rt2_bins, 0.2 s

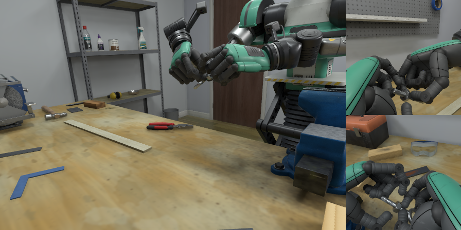R 574 -31 209, -22 63 -75, 95 31 -3, 0, tips 18 37 106, 19 54 108, 6 45 62, -10 43 57, -21 41 52. L 577 -28 218, 28 -74 -62, -86 10 -50, 18, tips 17 -23 106, 17 -70 108, 6 -43 70, -10 -40 62, -22 -40 56. Camera 969 315 280, -61 -74 -28, -77 64 -5

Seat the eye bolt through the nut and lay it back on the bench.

0 128 128 128 128 128 128 254 128 128 128 128 128 128 128 128 128 128 128 128 128 128 128 128 128 128 128 128 128 205 128 128 128 128 128 128 128 128 128 128 128 129 128 128 129
